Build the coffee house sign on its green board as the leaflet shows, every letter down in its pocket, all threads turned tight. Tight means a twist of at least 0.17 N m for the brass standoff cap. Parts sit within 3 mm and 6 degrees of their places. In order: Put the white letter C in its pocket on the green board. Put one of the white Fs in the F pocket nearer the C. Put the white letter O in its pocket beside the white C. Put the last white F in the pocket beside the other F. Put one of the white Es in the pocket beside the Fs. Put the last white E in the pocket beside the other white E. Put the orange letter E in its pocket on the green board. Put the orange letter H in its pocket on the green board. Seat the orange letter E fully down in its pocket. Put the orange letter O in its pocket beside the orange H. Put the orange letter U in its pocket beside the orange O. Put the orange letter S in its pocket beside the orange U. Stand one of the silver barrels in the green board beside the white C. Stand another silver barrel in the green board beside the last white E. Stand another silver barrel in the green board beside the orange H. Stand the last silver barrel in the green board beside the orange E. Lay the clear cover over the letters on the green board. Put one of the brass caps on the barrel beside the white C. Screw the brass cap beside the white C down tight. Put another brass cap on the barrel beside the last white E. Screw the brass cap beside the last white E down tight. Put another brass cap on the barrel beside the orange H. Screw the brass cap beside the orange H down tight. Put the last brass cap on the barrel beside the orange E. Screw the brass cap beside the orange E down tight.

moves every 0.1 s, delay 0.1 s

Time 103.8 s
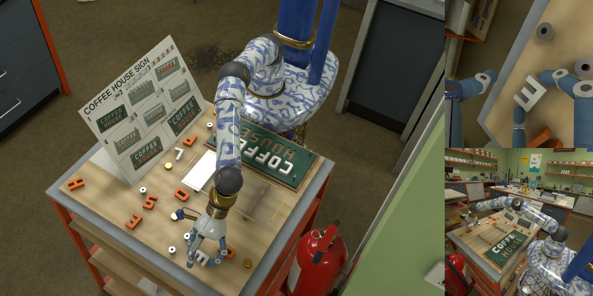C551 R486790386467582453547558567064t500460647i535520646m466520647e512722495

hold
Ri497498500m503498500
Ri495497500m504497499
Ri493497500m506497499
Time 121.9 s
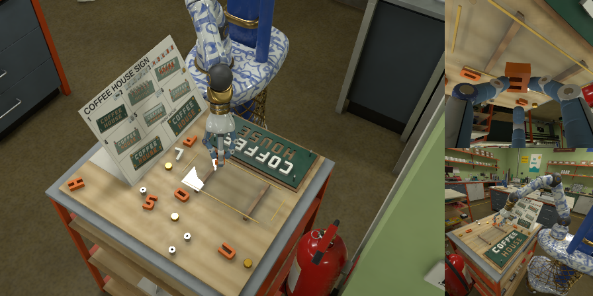C551 R502771460501590457588478457039t500478647i518511647m465520647e482681559

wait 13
R503502508500503500500
R507504517501506500500
R513507527501509500500
R516509535502513500500
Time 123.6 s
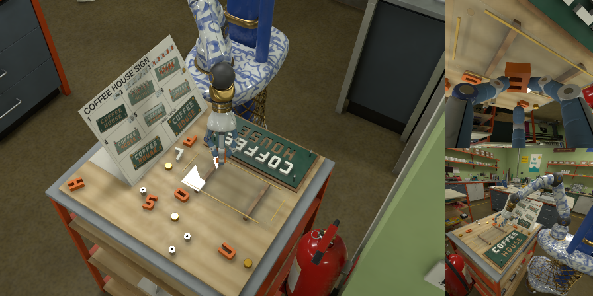C551 R504772463499591458586479453039t500478647i518511647m465520647e484680561

R519511543502515501500
R521513548502517501500
R522513549501518501500
R521513548501517501500
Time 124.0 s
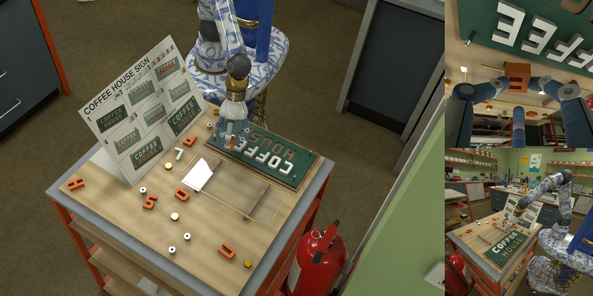C551 R511777481490591460573480435039t500478647i518511647m465520647e494675570

R520513543501515501500
R516513537501513501500
R512513525501510501500
R507511515500506501500
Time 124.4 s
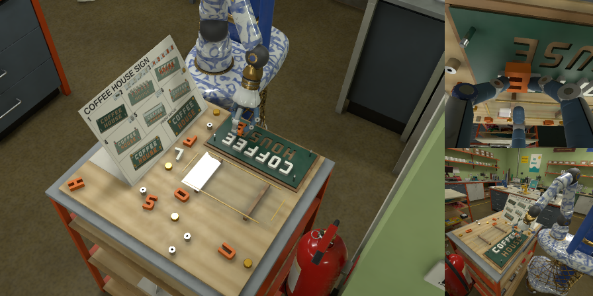C551 R519783500480591463557480420039t500478647i518511647m465520647e500673577

R503507507
hold
R500500500501500500500
hold
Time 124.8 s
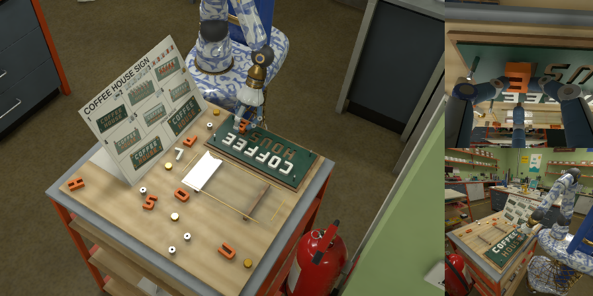C551 R521786504477591464553481417039t500478647i518511647m465520647e501673576

hold
R503501495501501501500
R506501490502501503500
R505501492
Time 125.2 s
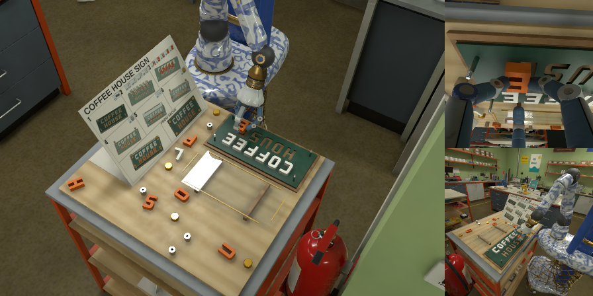C551 R522786504476591465552482417039t500478647i518511647m465520647e502674574

R502500498500500501500
hold
hold
hold
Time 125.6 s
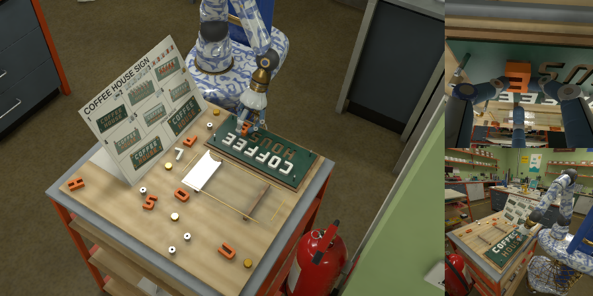C551 R523786502474591467552484416039t500478647i518511647m465520647e502675571

hold
R500500499500500499500
R500502499
R499504500
R500505500
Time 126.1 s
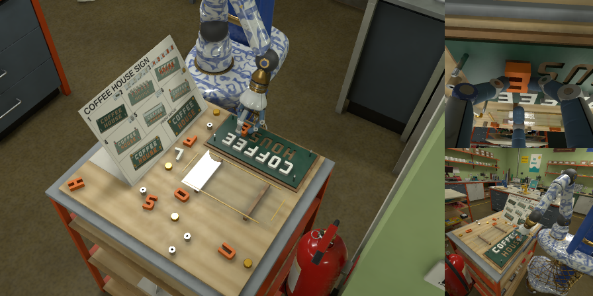C551 R523787502475591467552484416039t500478647i518511647m465520647e502675571

R500505500
hold
hold
hold
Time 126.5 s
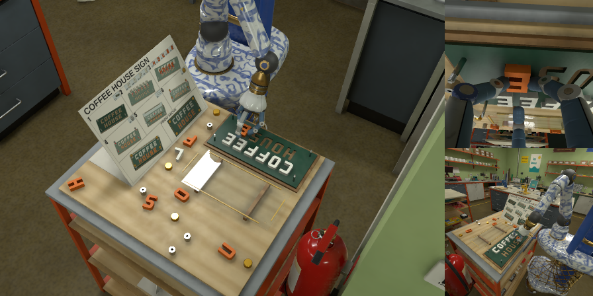C551 R523789502475591467552484416039t500478647i517511646m465520647e503675569

Rt500501500i500499500
Rt500499500i500499500
Ri501500500m499501500
R500499500t500499500m499500500
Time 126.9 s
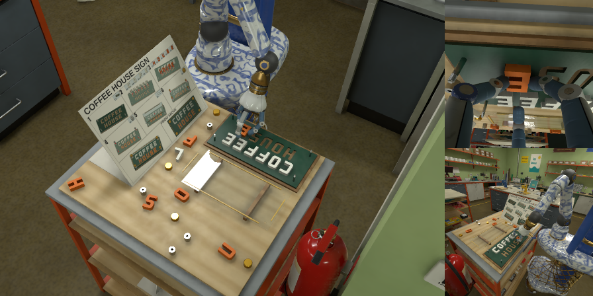C551 R523789502475591467552484416041t500477647i518512647m465520647e503675569

Rm501500500
Rm502499500
R500499500m503498500
Rt500501499m504498500
